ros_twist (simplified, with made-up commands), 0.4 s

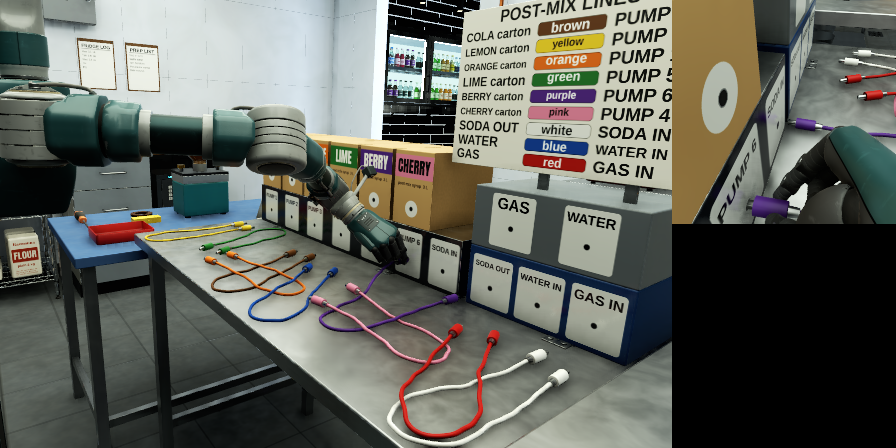R 733 -178 875, 58 1 -81, 2 -100 0, 2, tips 14 35 123, 16 60 126, 7 45 63, -10 43 56, -22 42 51. Base. Camera 57 -993 1195, 51 83 -23, 85 -52 3

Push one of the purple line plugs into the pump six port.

twist: {linear: {x: 0.019, y: 0.006, z: 0.000}, angular: {x: -0.01, y: 0.01, z: -0.11}}
gripper: {position: 0.000}
thumb: {thumb_x: 0.000, thumb_y: 0.000, thumb_z: 0.000}
index: {index_x: 0.002, index_y: -0.004, index_z: -0.003}
middle: {middle_x: 0.000, middle_y: 0.000, middle_z: 0.000}
ring: {ring_x: 0.000, ring_y: 0.000, ring_z: 0.000}
little: {little_x: 0.000, little_y: 0.000, little_z: 0.000}
cmd_vel: {linear: {x: -0.001, y: 0.000}, angular: {z: -0.002}}
